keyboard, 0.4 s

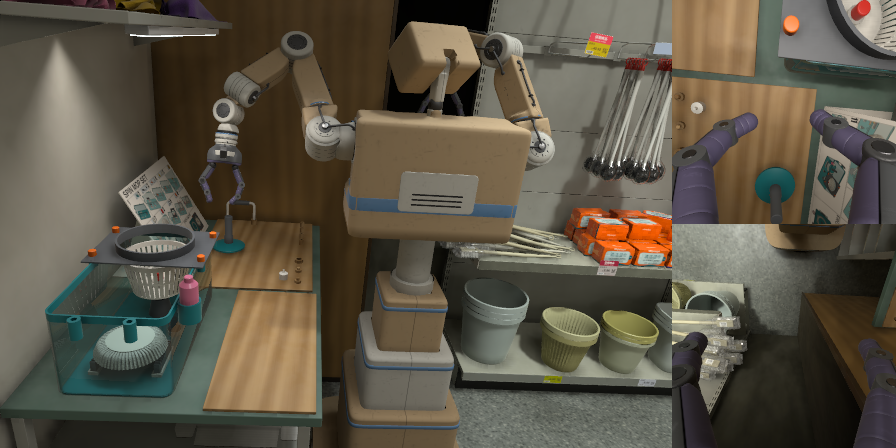R 368 237 1634, 0 100 0, -100 0 -5, 126, tips 0 -74 146, 0 74 147. L -285 443 1259, -4 96 -28, -98 -9 -17, 44, tips 0 31 146, 0 -30 147. Base. Camera 711, 3 37 93, 100 -7 0

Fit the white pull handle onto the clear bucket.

R> w1 L> a4 f21 w81 i2 e18 j3 x17 thumb 0 -5 -1 index 0 5 -1
